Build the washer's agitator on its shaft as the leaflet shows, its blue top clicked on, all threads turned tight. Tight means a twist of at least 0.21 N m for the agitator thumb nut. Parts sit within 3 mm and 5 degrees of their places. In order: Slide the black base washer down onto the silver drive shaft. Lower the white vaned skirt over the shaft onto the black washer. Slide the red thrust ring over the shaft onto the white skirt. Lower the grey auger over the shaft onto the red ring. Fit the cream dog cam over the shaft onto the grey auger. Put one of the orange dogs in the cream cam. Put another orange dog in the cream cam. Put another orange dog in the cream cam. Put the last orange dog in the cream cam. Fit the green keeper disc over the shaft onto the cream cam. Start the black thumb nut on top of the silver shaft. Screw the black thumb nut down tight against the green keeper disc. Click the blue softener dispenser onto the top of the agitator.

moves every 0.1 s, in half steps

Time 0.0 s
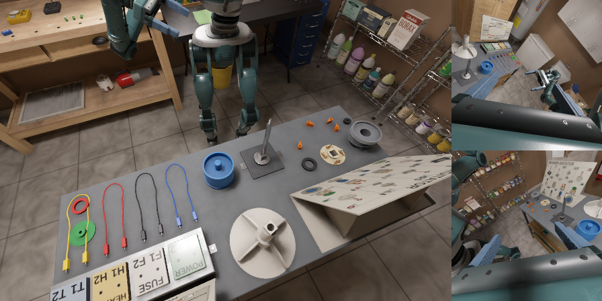C556 R468574414588546489485504401110e393611453 L530520432432538437427457554110e618552450

hold
B504499503
B515495512
B530490523
B544486533
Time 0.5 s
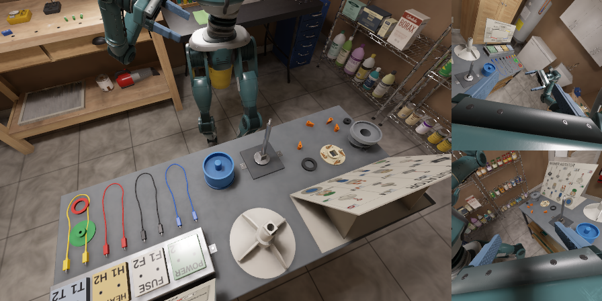C556 R470574406588546492489504401110e393611444 L531520426435537434425457550110e618552448

B553484541
B558484544
B557484544
B551485540
B542487533
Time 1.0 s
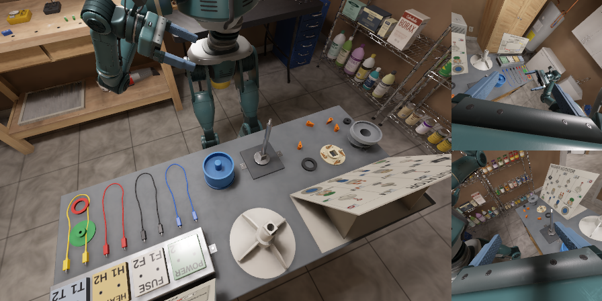C556 R481574372588546506505505400110e399611400 L538520402445538425418457538110e621552437

B529491522
B513496511
hold
hold
hold
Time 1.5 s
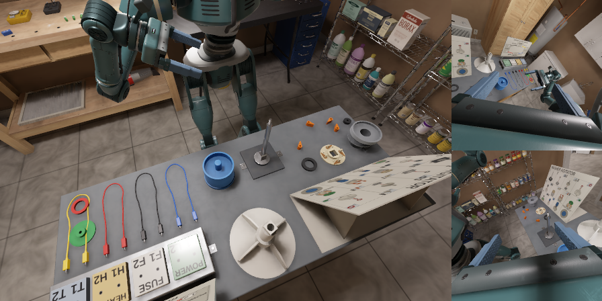C556 R484574368588546509508504400110e402611388 L540520399448537423417457536110e622552435

hold
hold
hold
L515520479501504496500
L532544456500508492494
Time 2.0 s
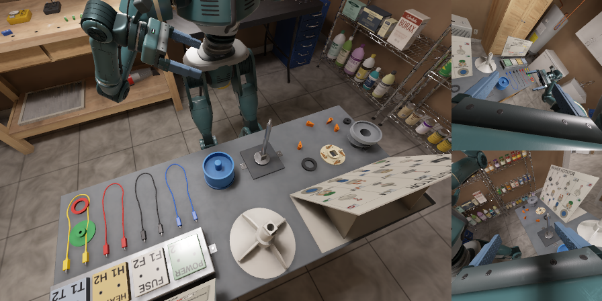C556 R484574367588546509508504400110e402611388 L542523395447539425417459537109e622554435

L545562436501510489500
L548570433501510489496
L548576433501510487500
L547580436501512487496
L544586439500512485500
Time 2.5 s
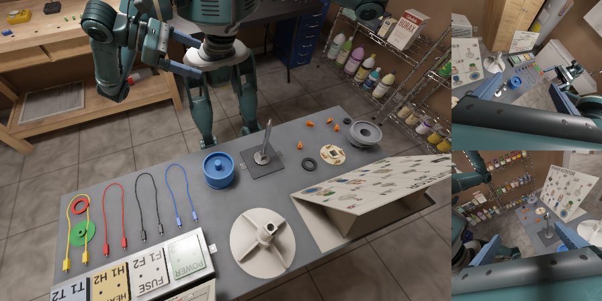C556 R484574367588546509508504400110e402611388 L554542379444546431417467546097e622575442

L540592442500512485500
L538596448500512485500
L535598453503512487497
L530604459503510487500
L527606462500510485500
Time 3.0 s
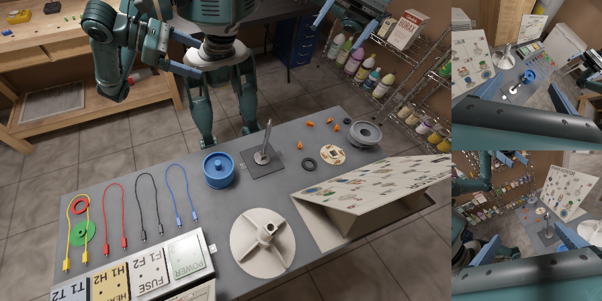C556 R484574367588546509508504400110e402611388 L563569366442553438420476554094e618589449

L525608469500512485500
L521610471503512487496
L521610471503510487500
L521608471501510487500
L522612473500512485500e478532504
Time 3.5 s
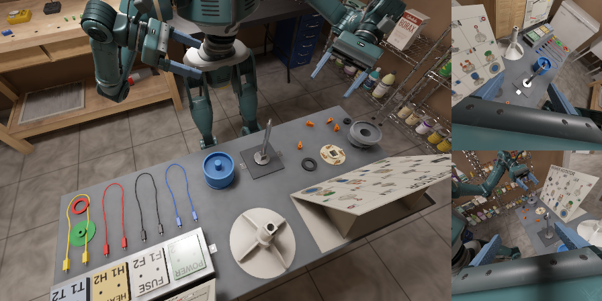C556 R484574367588546509508504400110e402611388 L568595360443560445423484562090e614597454

L522610473500512485496
L521610471503510487500
L521612471503510487500
L520610474501512487500
L522610473500512485496
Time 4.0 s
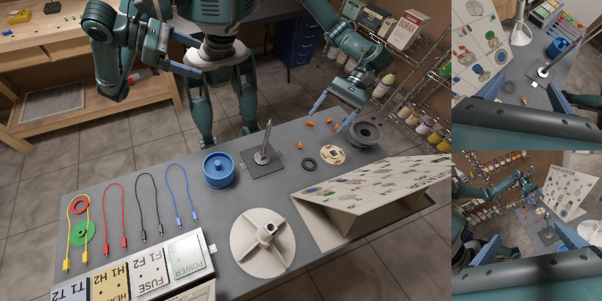C556 R484574367588546509508504400110e402611389 L574627352444568452430493571082e609604452

L521610471500510485500
L521608471501510487500
L519600476501510487500
L517586479501510489500
L514566484502506491500
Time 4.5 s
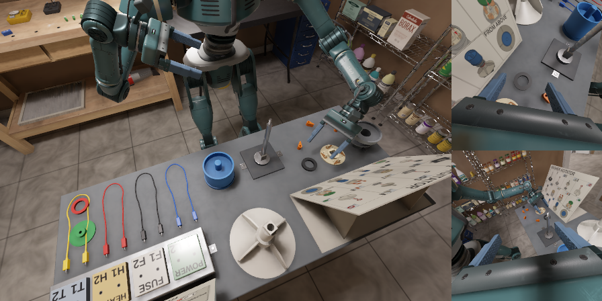C556 R484574367588546509508504400110e402611389 L579652346447574459437499578082e603608444

L509548487500504494500
L505524495
hold
hold
hold
hold
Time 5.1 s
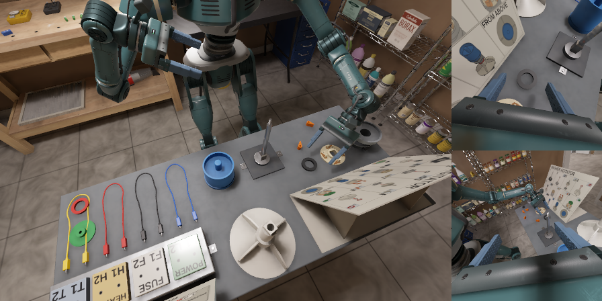C556 R484574367588546509508504400110e402611389 L580657345449575459438500578082e601609441

L491518496502500499500
L481538491
L476544488
L478540489
L483534490
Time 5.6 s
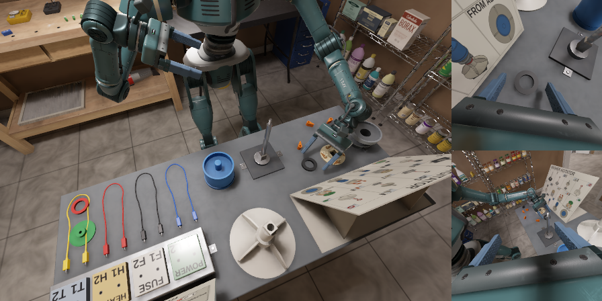C556 R484574367588546509508504400110e402611389 L576664343449576460438500578082e597611438

L487528491
L492516494
hold
hold
L500500500500500500466
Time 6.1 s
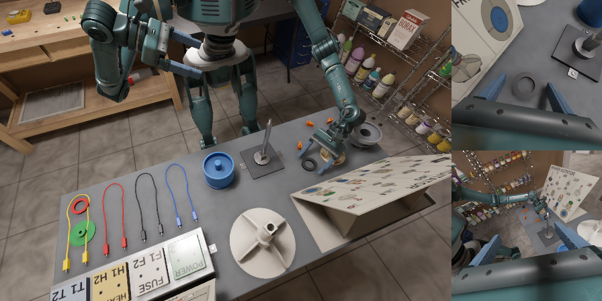C556 R484574367588546509508504400110e402611389 L574669342449576460438500579082e595612437

hold
hold
hold
hold
hold
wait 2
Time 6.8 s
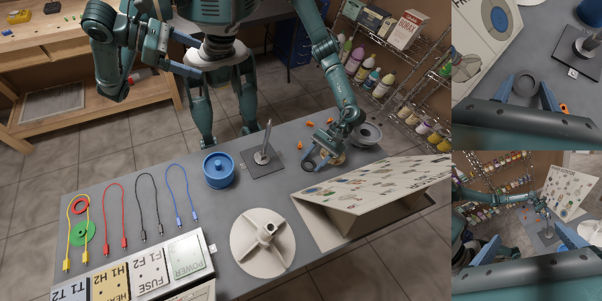C556 R484574367588546509508504400110e402611389 L574669342449576460438500579051e595612437

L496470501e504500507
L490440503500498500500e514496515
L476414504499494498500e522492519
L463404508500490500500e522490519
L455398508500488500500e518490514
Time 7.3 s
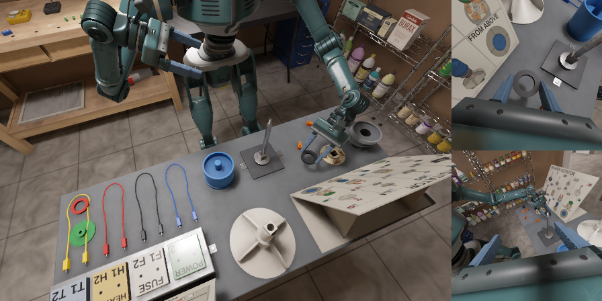C556 R484574367588546509508504400110e402611388 L569653342451576457435501576051e599611441

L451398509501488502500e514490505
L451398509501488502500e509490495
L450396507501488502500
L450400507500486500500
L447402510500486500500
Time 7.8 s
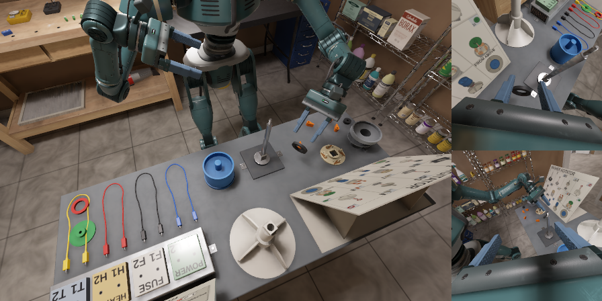C556 R484574367588546509508504400110e402611388 L557626345456576452426500567048e601608439

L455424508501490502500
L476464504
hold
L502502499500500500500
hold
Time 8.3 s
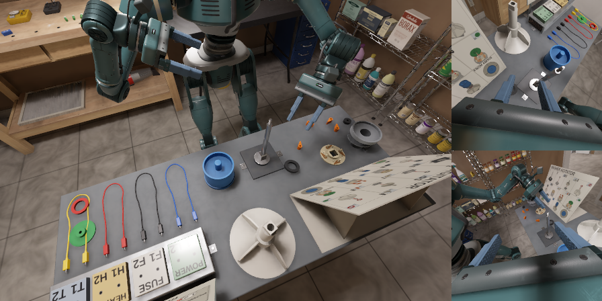C556 R484574367588546509508504400110e402611388 L551616346458576450423500564048e601606435

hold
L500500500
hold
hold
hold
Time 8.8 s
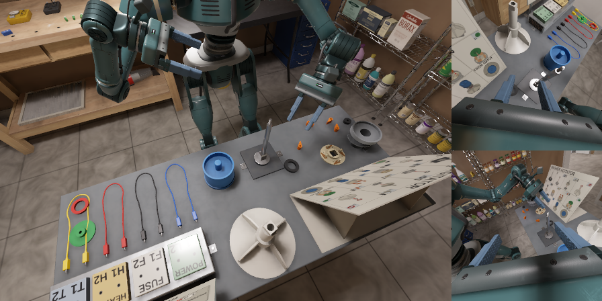C556 R484574367588546509508504400110e402611388 L551616346458576449423500564048e601606435

hold
hold
L521518492497510503512
L538538486494522508519
L542568487492530510500
L534590489491534513524
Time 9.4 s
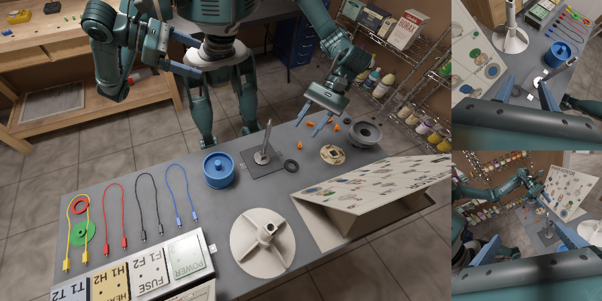C556 R484574367588546509508504400110e402611388 L557624344449572453432499573048e602607438

L527606491491536513500
L519608493490534511522
L514604496490532509500
L512592497492528508506
L510572497493522506500
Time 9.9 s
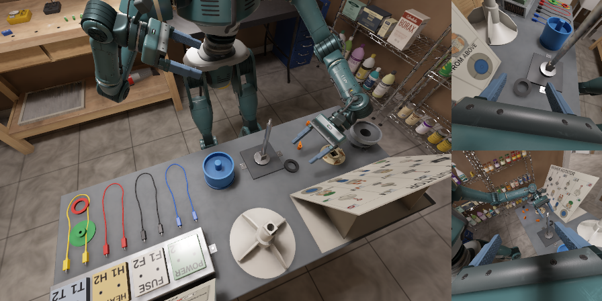C556 R484574367588546509508504400110e402611388 L562650342429563467457499590080e596611435

L506552500495516503500
L504528501
hold
hold
hold
hold
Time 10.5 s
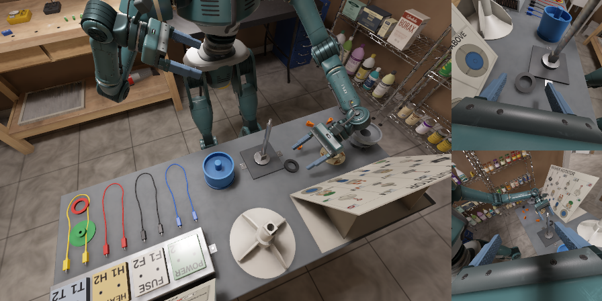C556 R484574367588546509508504400110e402611388 L563657342426561471463500593080e593611431

L491516496
L480532495
L476538494
L480534493
L481528493
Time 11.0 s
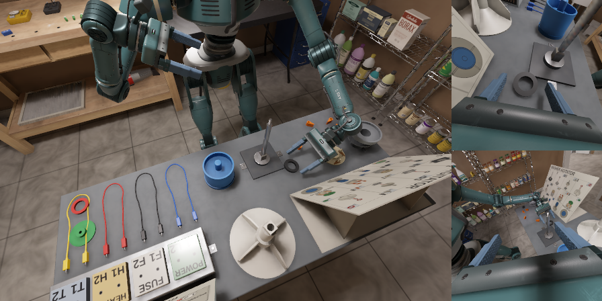C556 R484574367588546509508504400110e402611388 L559663341426561471464500593080e589612429

L486524493
L493514498
L498506501
hold
L500500500500500500468
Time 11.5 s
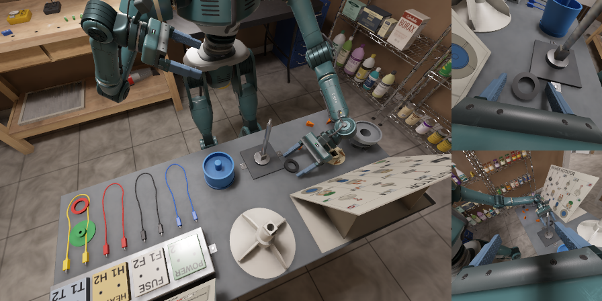C556 R484574367588546509508504400110e402611388 L557667340426561471464500593080e587613427

hold
hold
hold
hold
hold
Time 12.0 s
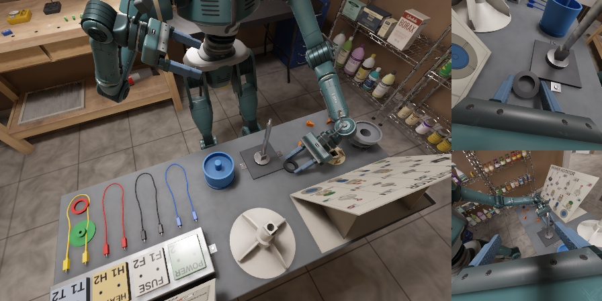C556 R484574367588546509508504400110e402611388 L557667340426561471464500593051e587612427

hold
hold
L498470501500498500500
L496438501502496499500e519502524
L493412504503490497500
L487398506503482497500
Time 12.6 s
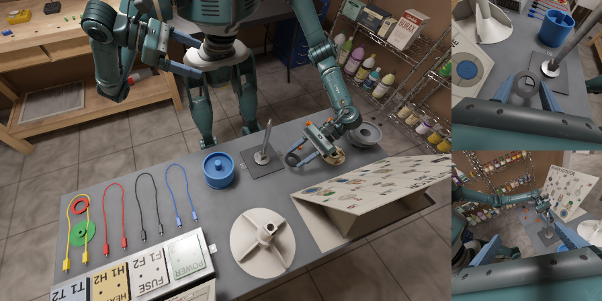C556 R484574367588546509508504400110e402611388 L555654341429563468458500591051e591613432

L483390507503478497500
L481388505503478497500
L481388505503478495500e523484510
L481390505505478495500e518482499
L479388508505476497500e518480489
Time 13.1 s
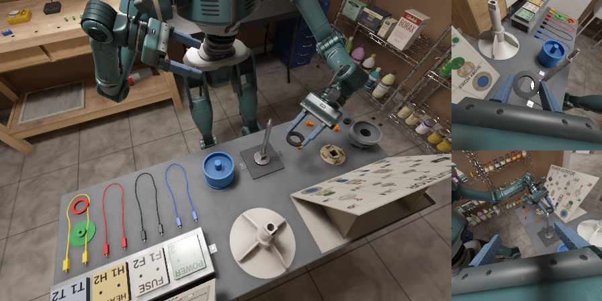C556 R484574367588546509508504400110e402611389 L551628342439566457442500581051e599609437

L477392508505476497500e516476481
L468396511505472495500e507478471
L457410516505468495500
L444446521507468494500
L442484522507472494500
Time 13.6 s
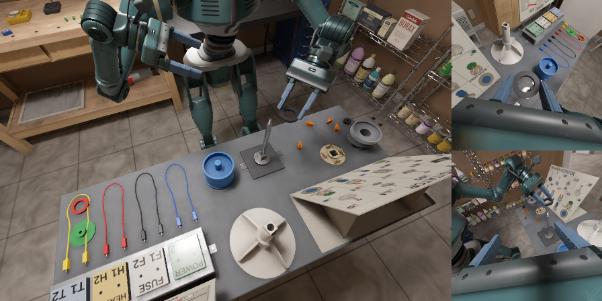C556 R484574367588546509508504400110e402611388 L540604346457571445421501562051e600604430

L449512520503480497500
L464522514502486499500
L482518509
hold
hold
hold
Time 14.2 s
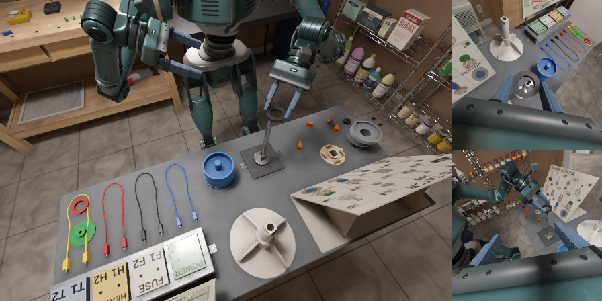C556 R484574367588546509508504400110e402611388 L534607349462572442416500555051e595607428

hold
L488516495499500498500
L479536491
L483562492501498498500
L495582497
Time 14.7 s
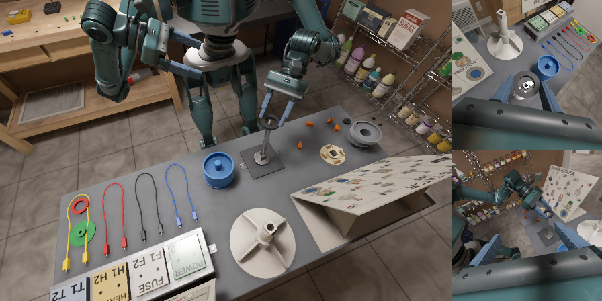C556 R484574367588546509508504400110e402611388 L531616347464573442416501554051e593610429

L502594499
L502598499
L502600499
L502598499
L502590499
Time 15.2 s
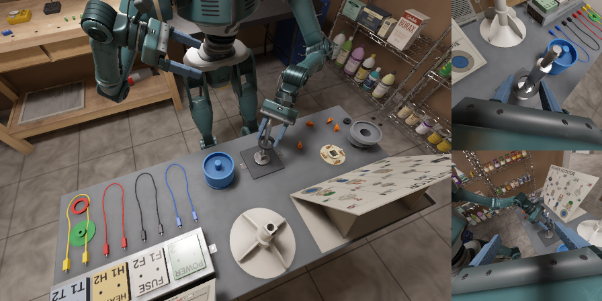C556 R484574367588546509508504400110e402611388 L531639347464573442416501555051e591616439

L500576500
L500558500
L500542500
L500522500
hold
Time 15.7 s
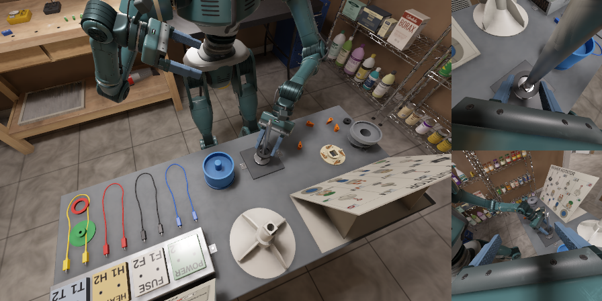C556 R484574367588546509508504400110e402611388 L531653347464573442416501555051e589619443

hold
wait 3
L499508502498500501500
L495520503
L497532503498500501500
L498536501
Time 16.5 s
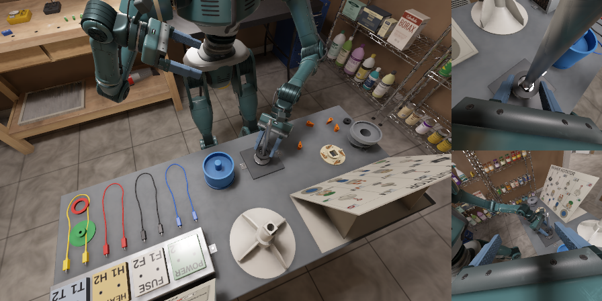C556 R484574367588546509508504400110e402611388 L530656348463572441416502555051e588620444

L500538500
L500534500
L500522500
hold
hold
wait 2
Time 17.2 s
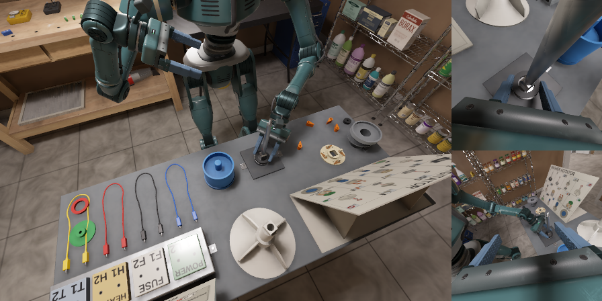C556 R484574367588546509508504400110e402611388 L530663348463572441416502555051e587621445

L501502502500500500519
hold
hold
L498502501
hold
hold
